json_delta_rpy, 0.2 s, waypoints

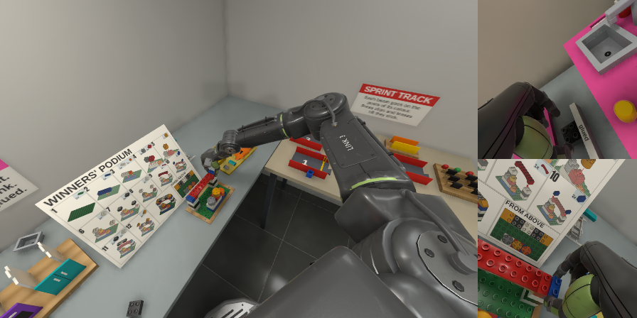R 587 -190 868, -3 0 -100, 91 42 -3, 14, tips 15 27 124, 16 66 125, 7 45 63, -10 43 56, -22 42 51. L 340 708 839, 1 0 -100, 54 -84 1, 27, tips 15 -17 124, 16 -75 125, 6 -43 74, -10 -40 66, -21 -39 60. Base. Camera 94 -39 1438, 62 -36 -70, -50 -87 0

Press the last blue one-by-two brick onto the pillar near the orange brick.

{"right": {"position": {"x": -1.4, "y": 0.1, "z": -1.1}, "rotation": {"roll": 0.0, "pitch": 0.0, "yaw": 0.1}, "grip": 0.00, "thumb": {"thumb_x": 5.7, "thumb_y": 36.4, "thumb_z": -16.3}, "index": {"index_x": 6.1, "index_y": -36.3, "index_z": -17.2}, "middle": {"middle_x": 0.0, "middle_y": 0.0, "middle_z": -0.1}, "ring": {"ring_x": -0.1, "ring_y": 0.2, "ring_z": -0.1}, "little": {"little_x": 0.7, "little_y": -0.8, "little_z": 0.7}}, "left": {"position": {"x": 0.3, "y": 0.0, "z": -0.7}, "thumb": {"thumb_x": 0.6, "thumb_y": 0.6, "thumb_z": 0.7}, "index": {"index_x": 0.0, "index_y": -0.2, "index_z": 0.0}, "middle": {"middle_x": 0.0, "middle_y": 0.2, "middle_z": -0.7}, "ring": {"ring_x": 0.0, "ring_y": 0.2, "ring_z": -0.7}, "little": {"little_x": 0.3, "little_y": 0.1, "little_z": 0.1}}}
